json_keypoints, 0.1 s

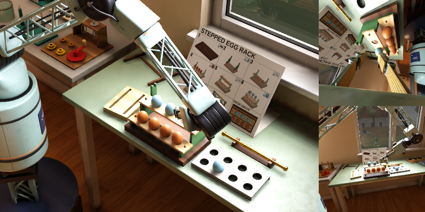R 681 -346 199, -1 81 -58, -99 -9 -11, 53. Base. Camera 321 -1686 1390, 14 75 -65, 98 -18 1
{"arm": {"points": [681.7, -443.9, 268.5, 717.5, -343.0, 203.0, 644.8, -349.3, 194.7]}, "base": [0.0, 0.0, 0.000]}

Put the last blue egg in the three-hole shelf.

{"arm": {"points": [696.0, -453.5, 272.3, 732.3, -364.7, 191.4, 660.0, -373.8, 182.3]}}
